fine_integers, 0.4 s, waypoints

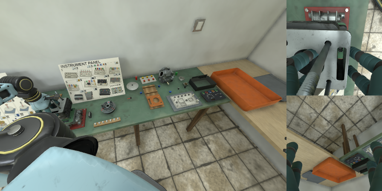R 418 -339 1138, 34 0 -94, 0 100 0, 112, tips 19 -66 131, 19 66 131, -19 66 131, -19 -66 131. L 133 637 958, 5 6 -100, -69 -72 -8, 40, tips 19 27 130, 19 -29 131, -19 -29 131, -19 27 131. Base. Head 31 49. Camera 118 43 1462, 56 34 -75, 52 -85 0
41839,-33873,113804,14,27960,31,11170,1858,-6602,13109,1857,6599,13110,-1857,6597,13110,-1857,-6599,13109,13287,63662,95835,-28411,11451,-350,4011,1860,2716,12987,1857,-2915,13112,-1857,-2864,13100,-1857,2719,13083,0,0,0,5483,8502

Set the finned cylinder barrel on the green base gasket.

41829,-33924,113787,17,27962,29,11170,1858,-6583,13116,1857,6567,13123,-1857,6567,13123,-1857,-6567,13123,13366,63564,92579,-28256,11427,-443,2524,1858,-590,11585,1857,2303,9578,-1857,2326,9573,-1857,-2274,9760,3,11,2,5479,8502
